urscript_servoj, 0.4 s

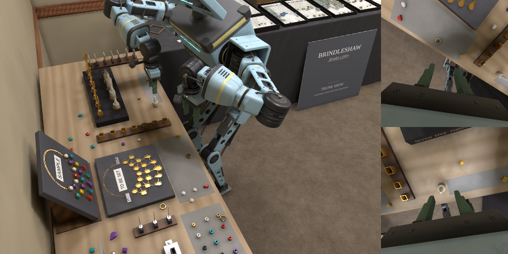R joints 135 17 -104 122 -81 74 -68, 353 -24 105, 0 0 -100, -18 -98 0, 48. L joints 126 73 -80 135 104 -101 73, 348 307 182, -1 0 -100, 16 -99 0, 48. Torso joints 394. Base. Camera 876 1131 1033, -39 -62 -68, -85 52 2
servoj([2.3512, 0.2964, -1.8175, 2.1242, -1.4120, 1.2922, -1.1908]) # right
rq_move(145) # right
servoj([2.1951, 1.2807, -1.4019, 2.3564, 1.8235, -1.7571, 1.2669]) # left
rq_move(145) # left
set_torso([0.394])
set_base([0.000, 0.000, 0.0000])

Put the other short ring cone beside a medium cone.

servoj([2.3178, 0.2394, -1.8614, 2.0910, -1.4650, 1.2462, -1.1600]) # right
servoj([2.1952, 1.2822, -1.4016, 2.3562, 1.8238, -1.7563, 1.2652]) # left
set_base([0.000, 0.000, 0.0001])
